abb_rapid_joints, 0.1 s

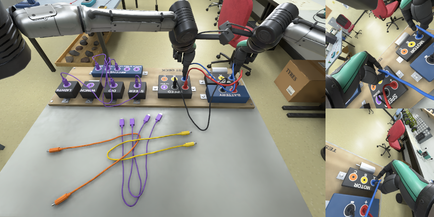R joints 88 55 -75 98 52 -76 58, 619 -267 74, 0 -1 -100, 97 -26 0, 4, tips 15 32 124, 16 60 125, 6 44 71, -10 40 63, -21 39 56. L joints 112 9 -104 78 70 -60 62, 608 -83 79, 0 2 -100, -97 26 0, 4, tips 15 -33 124, 16 -59 125, 6 -44 71, -10 -41 62, -21 -39 56. Torso joints 198. Base. Head 0 40. Camera 163 0 399, 64 0 -77, 0 -100 0
T_ROB_R: MoveAbsJ [88.5,55.3,-75.2,97.6,52.4,-75.7,58.1], vmax, fine, tool0;
T_ROB_R: g_MoveTo 4.2;
T_ROB_R: Set_thumb [14.9,32.5,123.9];
T_ROB_R: Set_index [16.1,59.7,125.2];
T_ROB_R: Set_middle [6.2,43.8,71.2];
T_ROB_R: Set_ring [-9.9,40.3,63.2];
T_ROB_R: Set_little [-21.3,38.9,56.4];
T_ROB_L: MoveAbsJ [111.7,9.4,-104.2,77.7,70.5,-60.2,62.1], vmax, fine, tool0;
T_ROB_L: g_MoveTo 4.1;
T_ROB_L: Set_thumb [15.1,-32.5,124.2];
T_ROB_L: Set_index [15.9,-59.4,125.3];
T_ROB_L: Set_middle [6.3,-43.8,70.6];
T_ROB_L: Set_ring [-9.7,-40.7,62.0];
T_ROB_L: Set_little [-21.1,-39.1,55.8];
Set_torso [197.7];
Set_base [0.0,0.0,0.0];
Set_head [0.0,39.9];

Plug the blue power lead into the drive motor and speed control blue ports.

T_ROB_R: MoveAbsJ [88.8,55.5,-74.8,97.8,52.9,-76.2,57.8], vmax, fine, tool0;
T_ROB_R: g_MoveTo 15.3;
T_ROB_R: Set_thumb [15.2,25.5,124.4];
T_ROB_R: Set_index [14.4,67.8,124.6];
T_ROB_R: Set_middle [5.7,43.6,73.6];
T_ROB_R: Set_ring [-10.2,40.5,65.3];
T_ROB_R: Set_little [-20.9,38.6,58.0];
T_ROB_L: MoveAbsJ [112.0,9.6,-103.9,77.8,70.9,-60.5,61.7], vmax, fine, tool0;
T_ROB_L: g_MoveTo 14.5;
T_ROB_L: Set_thumb [15.1,-26.2,124.1];
T_ROB_L: Set_index [15.0,-67.1,124.7];
T_ROB_L: Set_middle [6.3,-43.9,72.2];
T_ROB_L: Set_ring [-9.8,-40.7,63.7];
T_ROB_L: Set_little [-21.3,-38.8,59.1];
Set_base [0.0,0.1,0.0];
Set_head [0.2,39.8];
